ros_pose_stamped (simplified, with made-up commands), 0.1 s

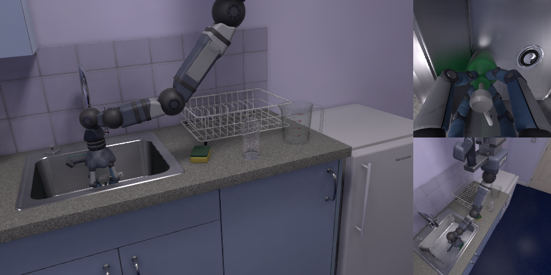R 460 -61 136, -4 3 -100, -72 -70 1, 25, tips 0 -21 146, 21 -1 146, 1 20 146, -21 1 146. Base. Camera 509 1093 702, -33 -88 -35, -93 37 -6
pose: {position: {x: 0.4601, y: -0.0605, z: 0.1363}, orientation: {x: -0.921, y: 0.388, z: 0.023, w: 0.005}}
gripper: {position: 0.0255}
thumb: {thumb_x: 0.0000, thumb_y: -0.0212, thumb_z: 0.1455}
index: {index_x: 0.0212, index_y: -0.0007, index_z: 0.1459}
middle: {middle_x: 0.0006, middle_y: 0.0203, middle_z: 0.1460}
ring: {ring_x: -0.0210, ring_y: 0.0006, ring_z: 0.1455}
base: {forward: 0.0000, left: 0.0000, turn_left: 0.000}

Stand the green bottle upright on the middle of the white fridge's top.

pose: {position: {x: 0.4595, y: -0.0596, z: 0.1503}, orientation: {x: -0.921, y: 0.389, z: 0.026, w: 0.008}}
gripper: {position: 0.0105}
thumb: {thumb_x: 0.0000, thumb_y: 0.0004, thumb_z: 0.1336}
index: {index_x: -0.0119, index_y: -0.0002, index_z: 0.1259}
middle: {middle_x: 0.0006, middle_y: -0.0117, middle_z: 0.1260}
ring: {ring_x: 0.0094, ring_y: -0.0002, ring_z: 0.1268}
